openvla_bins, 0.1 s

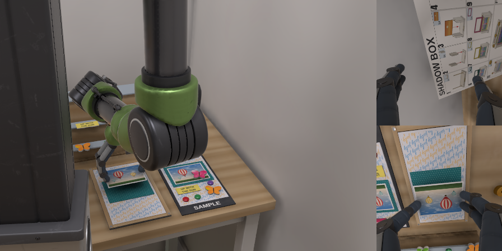R -157 111 1157, -6 86 51, -93 14 -34, 74, tips 0 -43 143, 12 47 146, -12 47 147. L -733 -186 1116, -35 27 90, -3 95 -30, 126, tips 0 75 145, 12 -74 147, -12 -74 147. Camera 740, 5 -86 -51

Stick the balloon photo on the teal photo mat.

129 132 130 128 128 128 119 128 128 128 128 128 128 128 128 128 128 128 128 128 128 128 255 128 128 128 128 128 128 128 128 128
